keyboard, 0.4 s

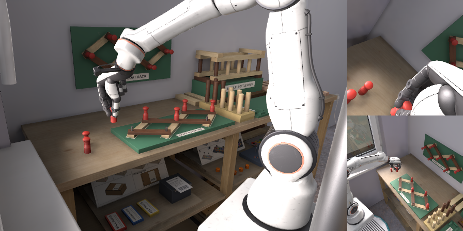R -212 313 904, 3 99 15, -66 -9 75, 2, tips 22 53 176, 34 73 178, 9 80 179, -14 60 80, -31 59 72. Base. Camera 444, 1 34 94, 100 -3 0

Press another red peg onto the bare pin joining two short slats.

> d52 f17 w28 e3 x2 index 0 1 0
